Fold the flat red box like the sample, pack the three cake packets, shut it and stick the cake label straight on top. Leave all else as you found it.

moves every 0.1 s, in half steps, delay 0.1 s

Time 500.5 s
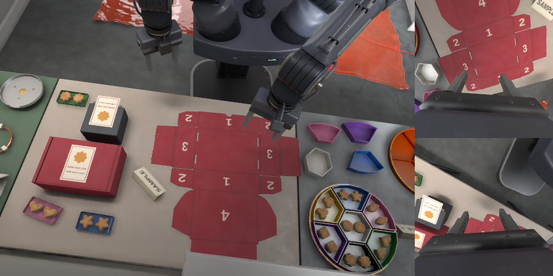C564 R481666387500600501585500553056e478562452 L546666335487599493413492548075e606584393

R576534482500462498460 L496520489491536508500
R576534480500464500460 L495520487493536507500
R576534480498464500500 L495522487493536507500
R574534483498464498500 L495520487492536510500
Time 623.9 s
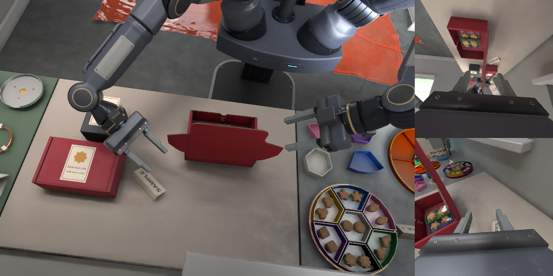C564 R478671314571550450442501419055e484609397 L555642322430571507491500400061e634579384

R504498505 L478524505
R506498508 L454550509500500500487
R505498511 L443560509
R505496513 L442558507500498500476
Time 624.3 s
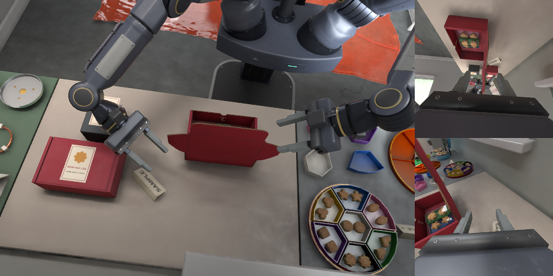C564 R479671315571550450442500418055e485608398 L549650323430571507491500400061e629582381

R507498512 L444558506
R507498512 L448552506
L467534505
hold
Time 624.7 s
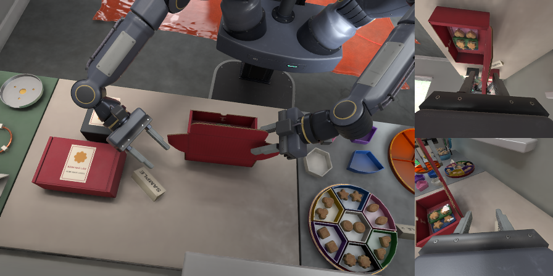C564 R480671317571550450442500418055e485605399 L536662324430571506491500400037e622588377

hold
L503496501498500501464
hold
hold
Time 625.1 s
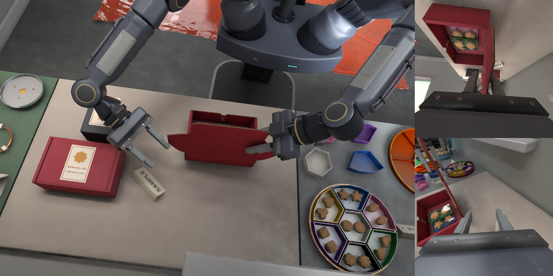C564 R480671317571550450442500418055e485605399 L536662324430571506491500400008e622587377

hold
R502498506
R509498527
R519498544
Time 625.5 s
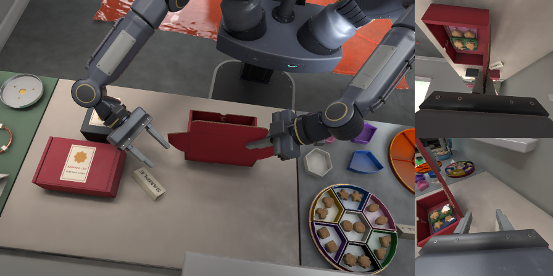C564 R480671319571550450442500418055e485604400 L536662324430571506491500400003e622587377

R532496550
R544496542500496500500
R549496525500482500500
R549498512500468500500
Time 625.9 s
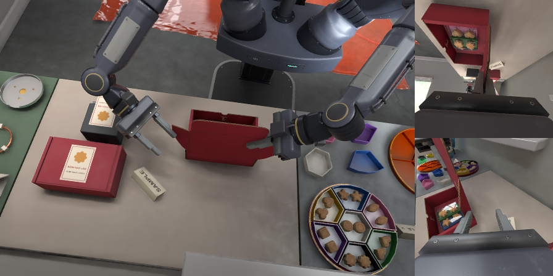C564 R486671328571550451444500417054e487596404 L537662324430571507490500400003e623588377

R550498505500462500500
R552498506500460500500
R550498501500460500500
R546498496501462497486
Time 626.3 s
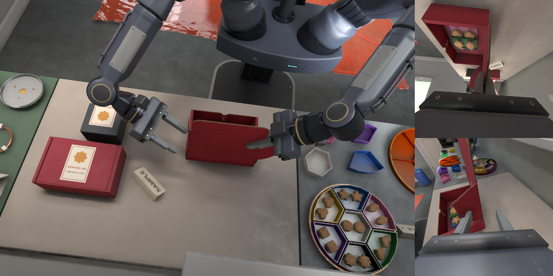C564 R495671329582550473469500405055e489602398 L537662324430571507490500400003e623588377

R549498499501468497500
R554500505500476500460e527512476 L499498503500500500500
R546500502498484501460
R531502496500494500462
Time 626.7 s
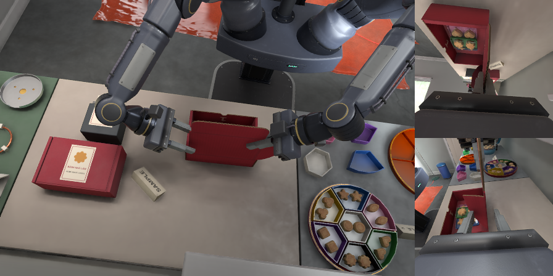C564 R505671329586550491490500401031e493606393 L537662324430571506491500400003e623587377

R521504493
R520506496
R518506497
hold
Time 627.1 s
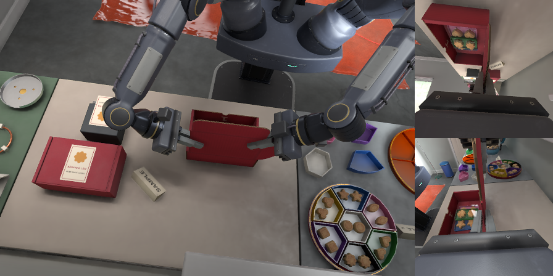C564 R507671328586550492491500400007e494606392 L538662324430571507490500400003e623588376

hold
L493498503500498500528
hold
hold
R514506498
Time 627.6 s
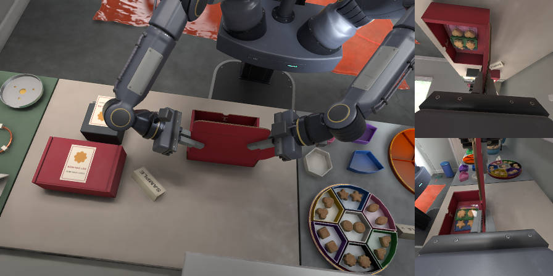C564 R508671328586550492491500400007e494606392 L536662324429571507491500400020e622588376

hold
hold
L515484500500500500525
R506508500 L542460497
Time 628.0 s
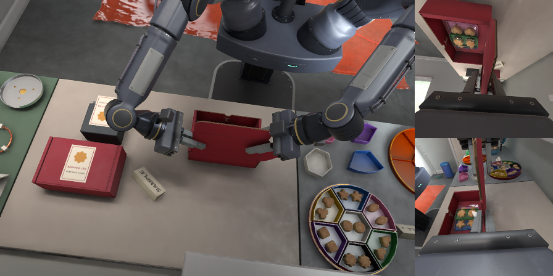C564 R508671328586550492491500400006e494606392 L537661324430571506491500400045e623587377

L563442495496500502500
R505510502 L571436494488500503500
R505512502 L560434488480502504500
R505514502 L546432474473502507500
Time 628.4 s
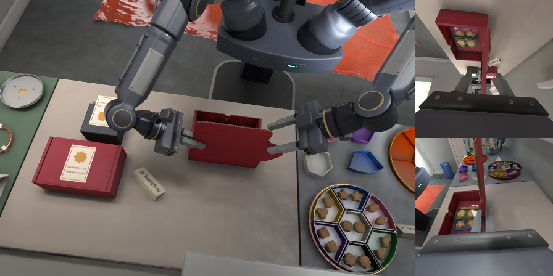C564 R509671328587550492491500400006e494606392 L551648322428570501491492401056e633579384

L522434460468502507500
L499438446466502508500
L469448452464502508500
L441468479467502509500
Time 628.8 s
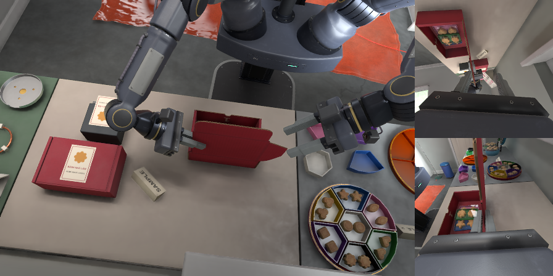C564 R509671328587549492491499400006e494607392 L551635312424564485490467406056e635578386

L423480502465504510500
L422492515464502508500
L444502528474500506500
L477510542488500503500
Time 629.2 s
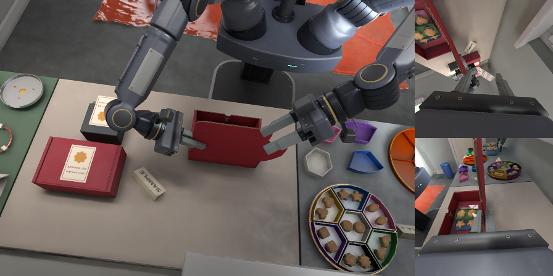C564 R509671328587549492491499400006e494607392 L536633315420554473491445417055e633577386

L501518549
L504532550
L504544540508502499500
R506514498 L502546521521500498500
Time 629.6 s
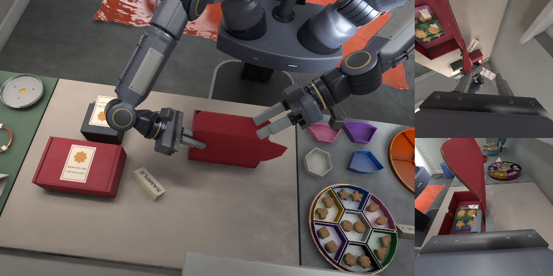C564 R509671328587549492492499400006e494607392 L536638324420554474492447416055e636576388

L503544512531500496500
L501544508533500495500
L501544508533502497500
L500542506535500496500
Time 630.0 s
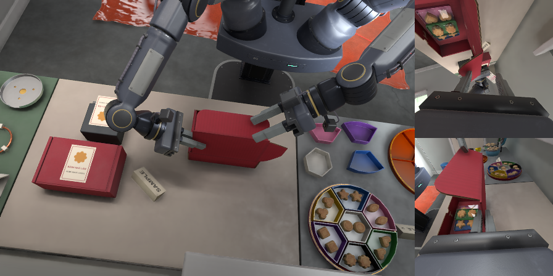C564 R509671328587549492492499400006e494607392 L536646326421560488490469405055e632578385

L502540504534500494500
L501540502534500494500
L503540488533500495500
L501538478529500497500
